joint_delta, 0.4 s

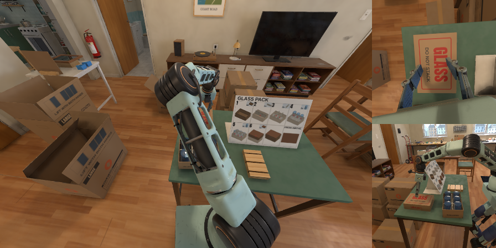R joints -35 54 -59 84 57 59 -40, 662 1 128, 24 2 -97, 8 -100 0, 74. Torso joints 308. Base. Camera 1 133 666, 70 -2 -72, -3 -100 0

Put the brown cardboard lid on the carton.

R505526516514531471477500
